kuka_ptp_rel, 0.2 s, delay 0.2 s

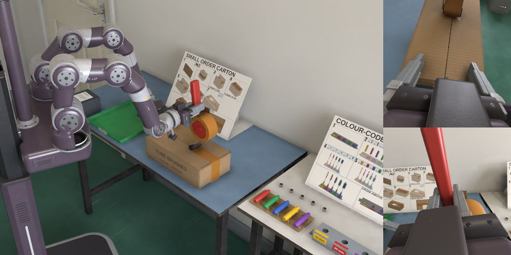R joints 9 4 79 78 -29 -74 1, 560 -164 1063, 95 32 1, 32 -94 13, 26. L joints -2 46 36 83 -81 -50 18, 494 5 877, 26 -77 -59, -95 -32 0, 94. Torso joints 741. Base. Camera -179 -1632 2014, 37 76 -54, 90 -43 0

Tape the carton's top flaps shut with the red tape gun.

R: PTP_REL {A1 -5.76, A2 -1.80, A3 1.28, A4 1.53, A5 6.48, A6 -0.43, A7 -6.09}
R: GRIP(0.0)
